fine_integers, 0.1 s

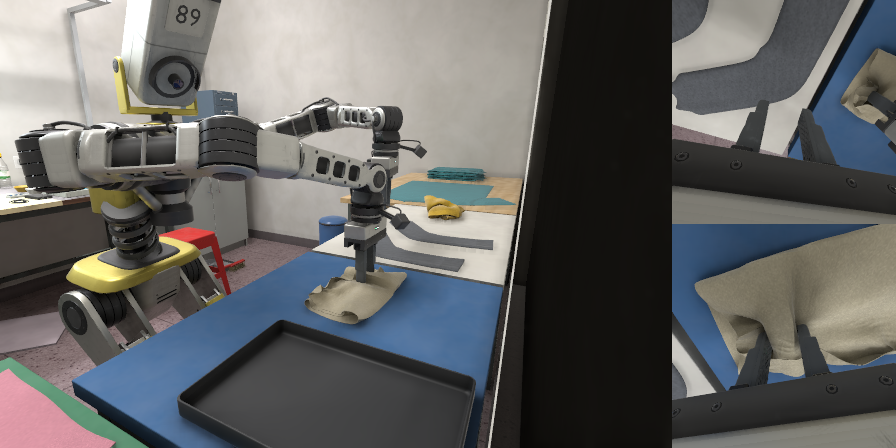R 472 101 18, 0 0 -100, -13 -99 0, 30. L 456 292 137, 0 0 -100, 5 -100 0, 35. Base. Camera 692 -574 319, -38 89 -26, 92 39 0
47159,10120,1833,-31315,1972,16,3041,45612,29231,13663,31392,783,1,3460,0,0,0

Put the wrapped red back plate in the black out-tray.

47218,9928,3433,-31309,1965,11,2079,45614,29237,13661,31392,784,2,3460,-8,-1,0
